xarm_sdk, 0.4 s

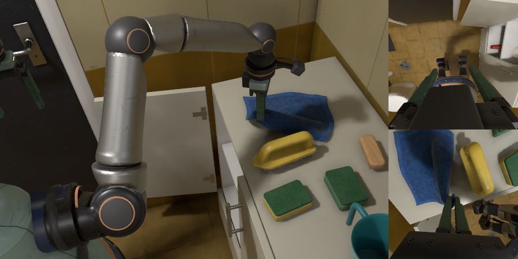R 290 -585 943, 0 -2 -100, -88 47 -1, 7. L 346 -37 1084, 0 0 -100, 0 -100 0, 80. Camera -378 -351 1686, 67 -6 -74, -21 -97 -11
right.set_servo_cartesian([289.9, -585.4, 942.7, -179.5, -1.1, -118.3])
right.set_gripper_position(73)
left.set_servo_cartesian([345.8, -37.1, 1084.1, 179.9, 0.0, 0.1])
left.set_gripper_position(850)

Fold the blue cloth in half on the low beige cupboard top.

right.set_servo_cartesian([339.4, -589.0, 939.9, -179.5, -9.8, -123.5])
right.set_gripper_position(83)
left.set_servo_cartesian([345.7, -37.2, 1084.1, 179.9, 0.1, 0.1])
